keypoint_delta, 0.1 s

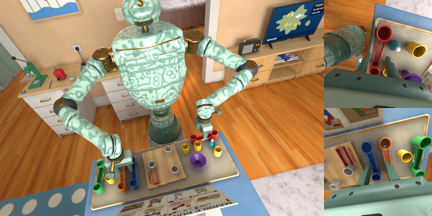R -267 706 338, -1 100 -1, -98 -1 -21, 41. L 132 742 536, 1 100 0, 17 0 -99, 41. Base. Camera 814, -9 69 72, 99 13 0

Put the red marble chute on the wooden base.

R500500500 L499519500500501499500501499
